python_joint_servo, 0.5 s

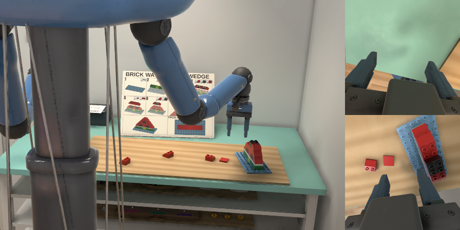R joints 41 30 78 0 -108 -32, 474 -563 131, 0 0 -100, -17 -99 0, 53. L joints -3 14 99 0 -113 3, 508 194 112, 0 0 -100, 0 -100 0, 94. Torso joints 725. Base. Camera -1262 -209 767, 95 -5 -31, -5 -100 4
right.servo_j([0.721, 0.516, 1.367, -0.002, -1.881, -0.554])
right.gripper.move(0.053)
left.servo_j([-0.051, 0.239, 1.734, -0.001, -1.974, 0.050])
left.gripper.move(0.094)
torso.move(0.725)
base.move(0.000, 0.000, 0.000)

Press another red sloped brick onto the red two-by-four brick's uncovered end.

right.servo_j([0.568, 0.373, 1.415, 0.004, -1.789, -0.081])
left.servo_j([-0.052, 0.239, 1.735, -0.001, -1.974, 0.051])
